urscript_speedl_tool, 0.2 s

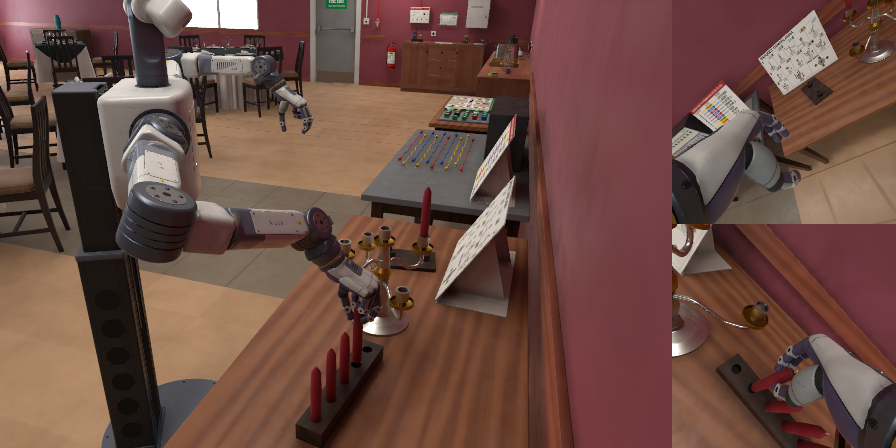R 57 604 907, 0 100 0, 99 0 -15, 13, tips 15 30 125, 24 59 125, 6 58 125, -10 41 57, -22 41 52. L -134 396 1698, 0 100 0, -97 0 24, 55, tips 15 -12 125, 24 -82 125, 6 -82 126, -10 -40 66, -21 -39 59. Base. Camera 769, 1 40 92, 100 -2 0

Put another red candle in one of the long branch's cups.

speedl(in_tool([0.003, 0.000, -0.076, 0.00, 0.00, 0.00]), a=5) # right
rq_move(255) # right
set_thumb([0.000, 0.000, 0.000]) # right
set_index([0.000, 0.000, 0.000]) # right
set_middle([0.000, 0.000, 0.000]) # right
set_ring([0.000, 0.000, 0.000]) # right
set_little([0.000, 0.000, 0.000]) # right
speedl(in_tool([0.000, 0.000, 0.000, 0.00, 0.00, 0.00]), a=5) # left
rq_move(108) # left
set_thumb([0.000, 0.000, 0.000]) # left
set_index([0.000, 0.000, 0.000]) # left
set_middle([0.000, 0.000, 0.000]) # left
set_ring([0.000, 0.000, 0.000]) # left
set_little([0.000, 0.000, 0.000]) # left
set_base([0.000, 0.000, 0.00])
